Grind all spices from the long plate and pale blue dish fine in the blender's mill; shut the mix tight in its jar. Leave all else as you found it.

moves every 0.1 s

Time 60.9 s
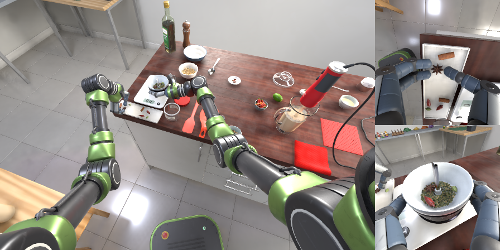C556 R466659417430535562566499575099t500443645i512559646m488558646e538632312 L420671391500600500533500594019t500519629i512483631m488482631e432637292 E491556

Lt500495500i500505500m500505500
L501501499500500501500t500495500i500505500m500505500
Lt500501500i500505500m500500499
L501502499t500501500i500505500
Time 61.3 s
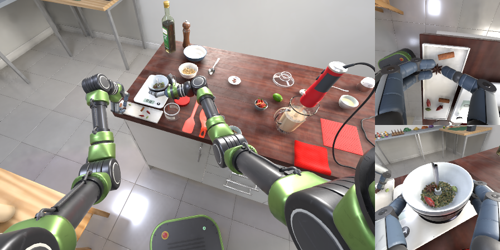C556 R466659417430535562566499575099t500443645i512559646m488558646e538632312 L420671391500600500533500594013t500516630i512489631m488484631e433637292 E491556

Li500505500
Li500505500
Li500505500m500500501
Lt500498499i500501499m500501500
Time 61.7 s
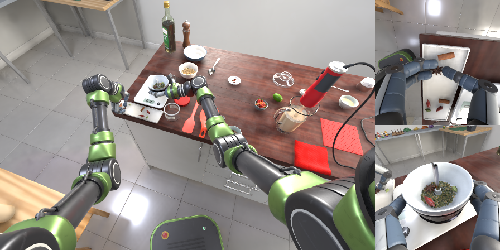C556 R466659417430535562566499575099t500443645i512559646m488558646e538632312 L420672391500600500533500594012t500517630i512493631m488484630e433637292 E491556

Lt500496498i500501498m500502499
Lm500503499
hold
hold
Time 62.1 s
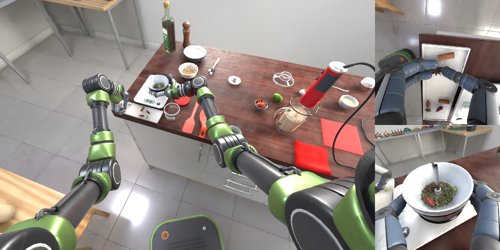C556 R466659417430535562566499575099t500443645i512559646m488558646e538632312 L421672391500600500533500594011t500516629i512492630m488484630e433637292 E491556

L505490501t500496499i500502500m500504499
L511479506
L522467515i500502499m500504498
L532461522500499500500m500502499
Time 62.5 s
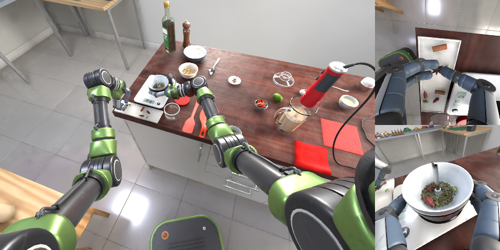C556 R466659417430535562566499575099t500443645i512559646m488558646e539632312 L425666394500600500533500594008t500514629i512494630m488485630e434635294 E491556

L539458527m500503499
L542458529t500497498
L543460529i500501500
L543465529
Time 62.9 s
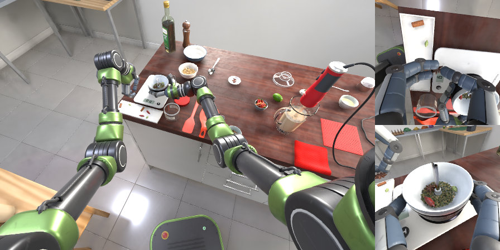C556 R466659417430535562566500575099t500443645i512559646m488558646e538632312 L436654402500600500532500595007t500514628i512494629m488484631e438627304 E491556

L542474528
L542484527
L542494526
L540501524
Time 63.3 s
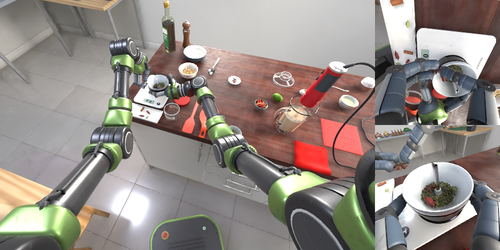C556 R466659417430535562566499575099t500443645i512559646m488558646e538632311 L451648412500600499532501595007t500513628i512494630m488484631e445617312 E491556

L529503516
L516502508t500497499m500504498
hold
hold
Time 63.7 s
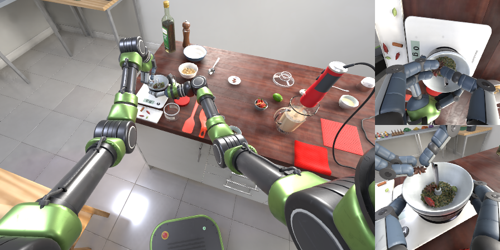C556 R466659417430535562566500575099t500443645i512559646m488558646e538632311 L457649416500600500532500595007t500513629i512494630m488484631e448613314 E491556

hold
hold
hold
hold
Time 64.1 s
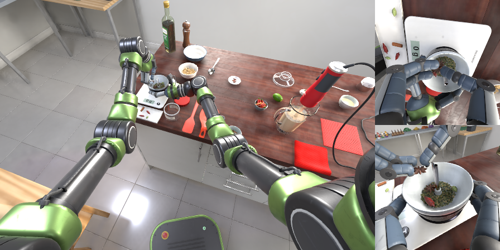C556 R466659417430535562566500575099t500443645i512559646m488558646e538632311 L457649416500600500532500595007t500513629i512494630m488484631e448613314 E491556

hold
hold
Lt500498499m500503499
Lt500499500m500501500
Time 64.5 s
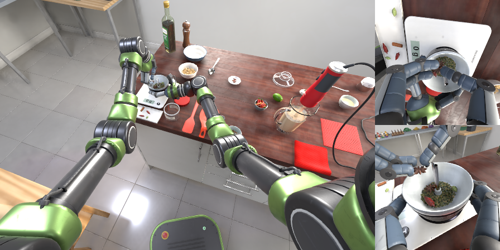C556 R466659417430535562566500575099t500443645i512559646m488558646e538632311 L457649416500600500532500595007t500513629i512494630m488484631e448613314 E491556

Lt500501500i500499500m500499500
Lt500503500i500497500m500497500
Lt500504500i500495500m500496500
Lt500505501i500489501m500496500
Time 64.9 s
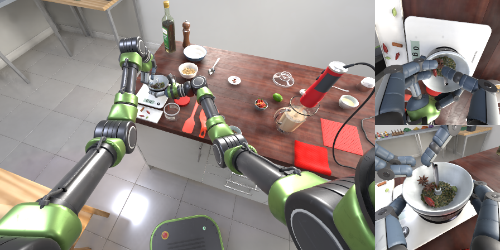C556 R466659417430535562566500575099t500443645i512559646m488558646e538632311 L457649416500600500532500595013t500516629i512491630m488482631e448613314 E491556

Li500490501m500499500
hold
Lt500501500m500501500
hold
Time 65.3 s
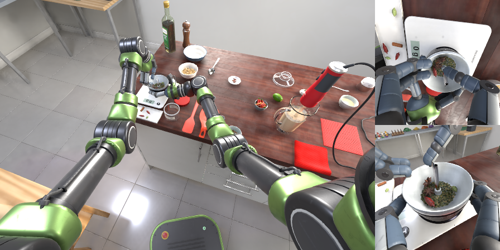C556 R466659417430535562566500575099t500443645i512559646m488558646e538632311 L457649416500600500532500595020t500519630i512483631m488481631e448613314 E491556

hold
hold
hold
L484493485
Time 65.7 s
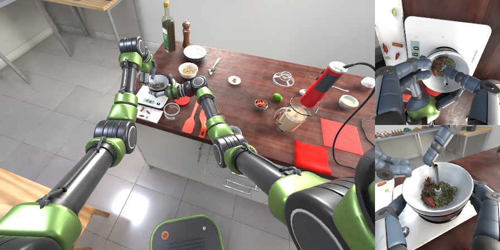C556 R466659417430535562566500575099t500443645i512559646m488558646e538632311 L457649416500600500532500595020t500519629i512482631m488481631e448613314 E491556

L470487471t500498499i500502499m500502499
L467481456498500500500t500498500i500502500m500503500
L475480447497500501500t500498499i500502499m500502499
L485493442496501501500t500496498i500503499m500503499
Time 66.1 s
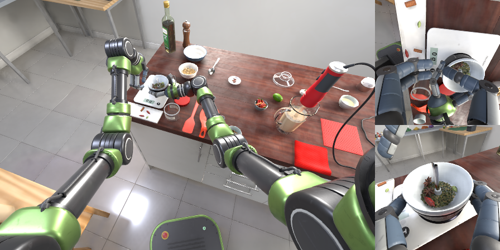C556 R466659417430535562566499575099t500443645i512559646m488558646e539632311 L448644403499600499532501595017t500517629i512484630m488484630e444622308 E491556

L491511441495501502500t500499500i500501500m500501500
L495531445495500501500t500498500i500502500m500502500
L496545450495500501500t500501502i500499501m500500501
L497552457496500501500t500501501
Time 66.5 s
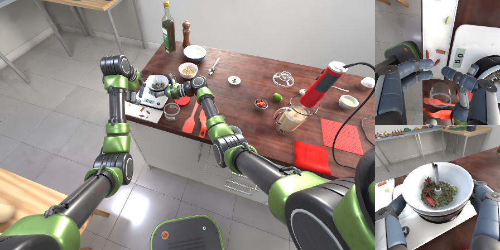C556 R466659417430535562566500575099t500443645i512559646m488558646e538632312 L445653386498600494533506594014t500516629i512485630m488485630e443634296 E491556

L497554464497500501500
L498548475
L499540486
L501526497501500500500
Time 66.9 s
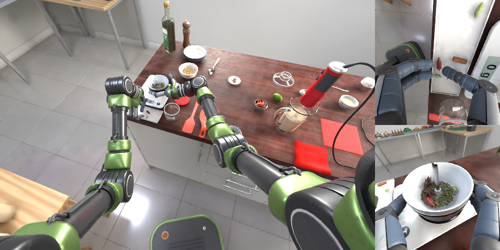C556 R466659417430535562566499575099t500443645i512559646m488558646e538632312 L445669378497600492533508594015t500517629i512484631m488485631e443642285 E491556

L502514504503500499500
L503506506506500498500
L503502506507500497500
L502501504506500498500
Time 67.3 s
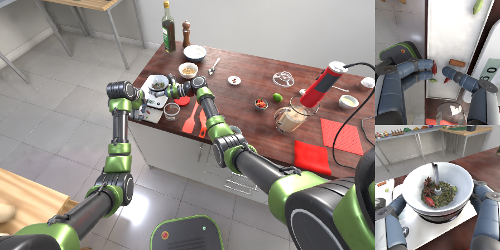C556 R466659417430535562566500575099t500443645i512559646m488558646e538632312 L445671380500600498533502594015t500517629i512484631m488485631e443643283 E491556

hold
hold
hold
hold
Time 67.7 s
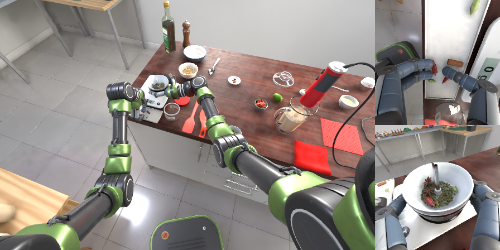C556 R466659417430535562566500575099t500443645i512559646m488558646e538632312 L446672381500600500533500595015t500517629i512484631m488485631e443644282 E491556

hold
Lt500495500i500505500m500505500
L500500499
L501501499t500495500i500505500m500505500
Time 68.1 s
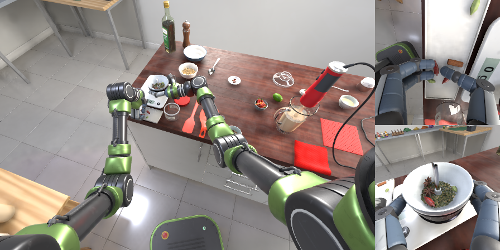C556 R466659417430535562566499575099t500443645i512559646m488558646e538632312 L446672381500600500533500595008t500513629i512488631m488488631e443644282 E491556

Lt500495500i500505500m500505500
L501501498t500495500i500505500m500505500
L500502498t500495500i500505500m500505500
Lt500500499i500501499m500501499
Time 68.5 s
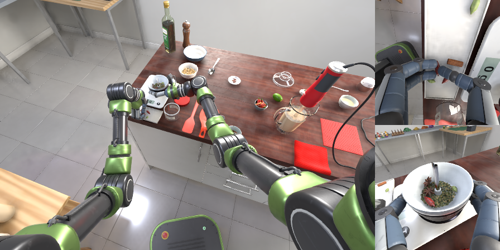C556 R466659417430535562566499575099t500443645i512559646m488558646e538632312 L446672381500600500533500595001t500509630i512491631m488491632e443644282 E491556

Lt500498498i500502498m500502498
hold
hold
L500501499
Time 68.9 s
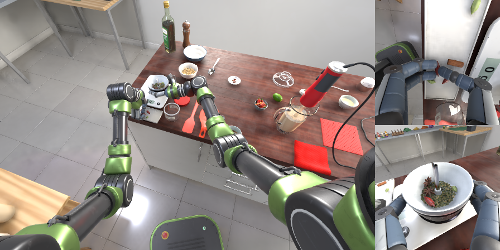C556 R466659417430535562566500575099t500443645i512559646m488558646e538632312 L446672381500600500533500595001t500510629i512491630m488491630e443644282 E491556

hold
hold
L501489505
L503475512
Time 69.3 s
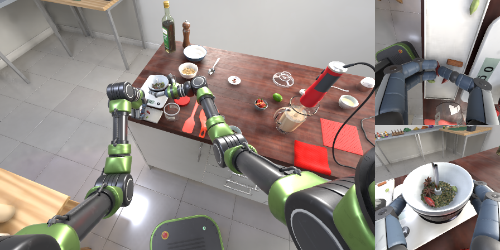C556 R466659417430535562566499575099t500443645i512559646m488558646e538632312 L446671382500600500533500595000t500509629i512491630m488492630e443644283 E491556

L506460526
L508452536t500497499i500502499m500503499
L510449544t500497498m500503498
L512451547t500496498i500503499m500504498
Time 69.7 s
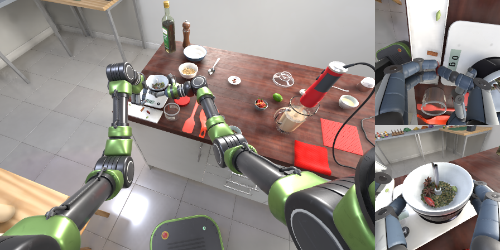C556 R466659417430535562566500575099t500443645i512559646m488558646e538632312 L448656394500600500533500595000t500509629i512491630m488492631e444635295 E491556

L514460548
L517472547i500504498
L520487547
L521498544
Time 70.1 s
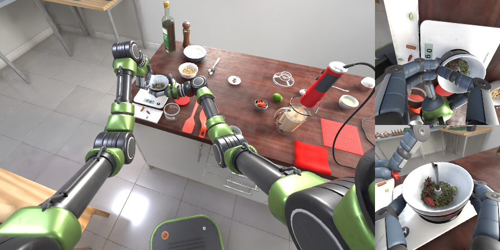C556 R466659417430535562566499575099t500443645i512559646m488558646e538632311 L454648409500600499533501594000t500508628i512493630m488492630e446621309 E491556

L516503531t500496498i500502499m500505498
hold
L503501505
L501499500m500505497
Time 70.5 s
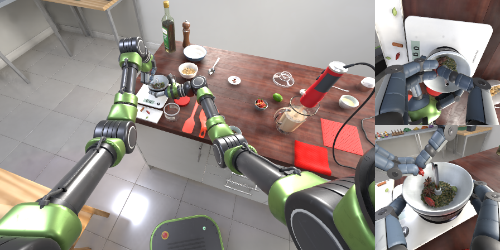C556 R466659417430535562566500575099t500443645i512559646m488558646e538632311 L457649415500600499533501595000t500508629i512493630m488492631e448613314 E491556

hold
hold
Lt500497498m500504498
Lt500499500i500501500m500501500
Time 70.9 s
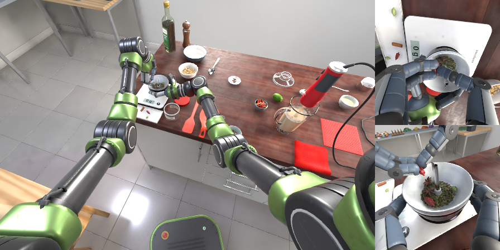C556 R466659417430535562566500575099t500443645i512559646m488558646e538632311 L457649416500600500533500595000t500508629i512493630m488492631e448613314 E491556

Lt500501500i500499500m500499500
Lt500503500i500497500m500497500
Lt500504500i500496500m500496500
Lt500507500i500492500m500492500
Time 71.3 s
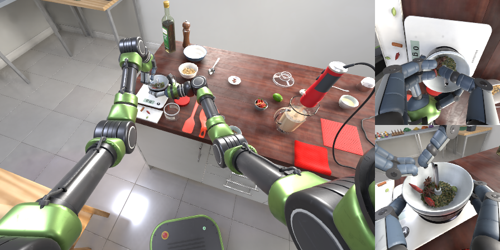C556 R466659417430535562566500575099t500443645i512559646m488558646e538632311 L457649416500600500533500595005t500511629i512490630m488489631e448613314 E491556

Lt500508501i500492501m500492500
hold
hold
Lt500502500i500498500
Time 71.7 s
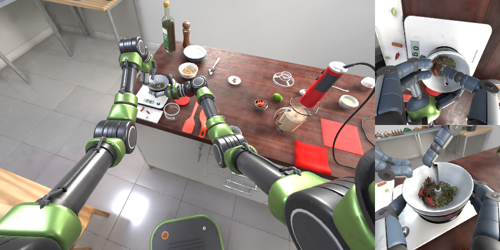C556 R466659417430535562566500575099t500443645i512559646m488558646e538632311 L457649416500600500533500595018t500518629i512483631m488482631e448613314 E491556

hold
hold
hold
hold
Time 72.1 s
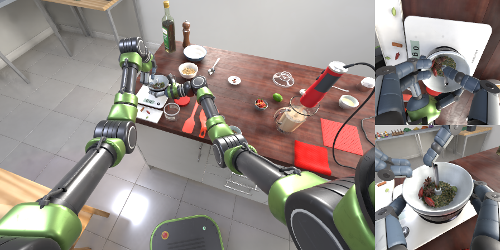C556 R466659417430535562566500575099t500443645i512559646m488558646e538632311 L457649416500600500533500595020t500519629i512482631m488482631e448613314 E491556

hold
hold
hold
hold
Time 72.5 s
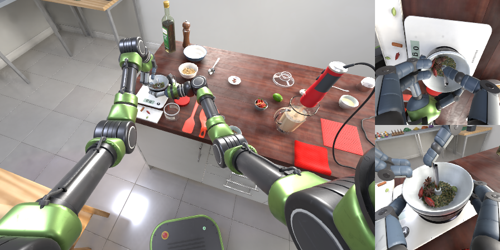C556 R466659417430535562566500575099t500443645i512559646m488558646e538632311 L457649416500600500533500595020t500519629i512482631m488482631e448613314 E491556

hold
hold
hold
hold
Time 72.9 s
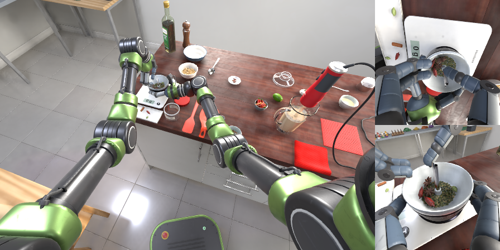C556 R466659417430535562566500575099t500443645i512559646m488558646e538632311 L457649416500600500533500595020t500519629i512482631m488482631e448613314 E491556

hold
hold
hold
hold
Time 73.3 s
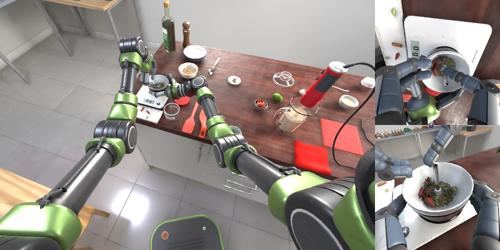C556 R466659417430535562566500575099t500443645i512559646m488558646e538632311 L457649416500600500533500595020t500519629i512482631m488482631e448613314 E491556

hold
hold
hold
hold
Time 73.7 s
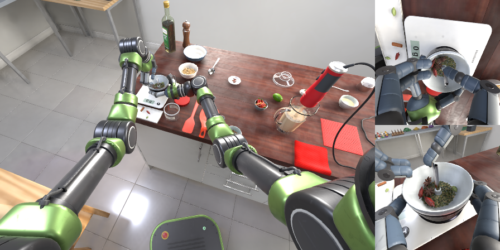C556 R466659417430535562566500575099t500443645i512559646m488558646e538632311 L457649416500600500533500595020t500519629i512482631m488482631e448613314 E491556

hold
hold
hold
hold
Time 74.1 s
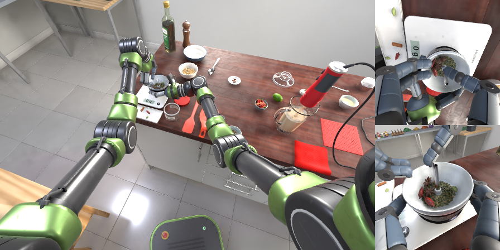C556 R466659417430535562566500575099t500443645i512559646m488558646e538632311 L457649416500600500533500595020t500519629i512482631m488482631e448613314 E491556

hold
hold
hold
hold
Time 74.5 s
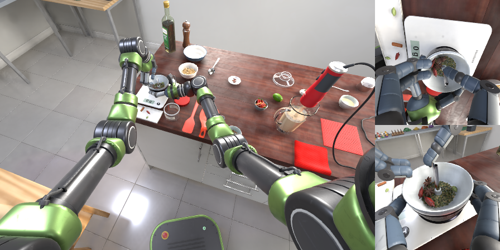C556 R466659417430535562566500575099t500443645i512559646m488558646e538632311 L457649416500600500533500595020t500519629i512482631m488482631e448613314 E491556

hold
hold
hold
hold
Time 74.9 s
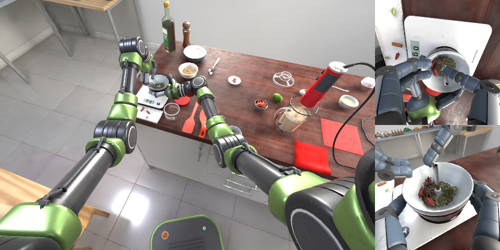C556 R466659417430535562566500575099t500443645i512559646m488558646e538632311 L457649416500600500533500595020t500519629i512482631m488482631e448613314 E491556

hold
hold
hold
hold
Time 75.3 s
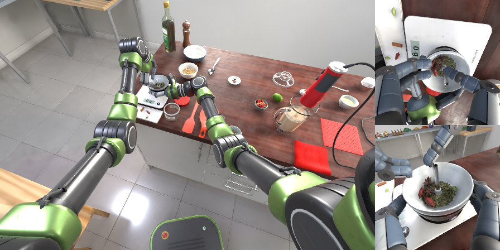C556 R466659417430535562566500575099t500443645i512559646m488558646e538632311 L457649416500600500533500595020t500519629i512482631m488482631e448613314 E491556

hold
hold
hold
hold
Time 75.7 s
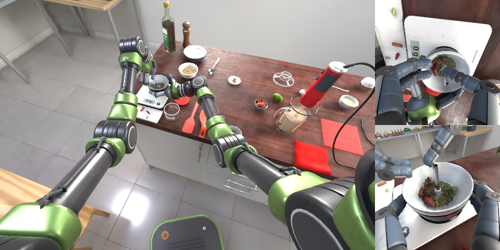C556 R466659417430535562566500575099t500443645i512559646m488558646e538632311 L457649416500600500533500595020t500519629i512482631m488482631e448613314 E491556

hold
hold
hold
hold
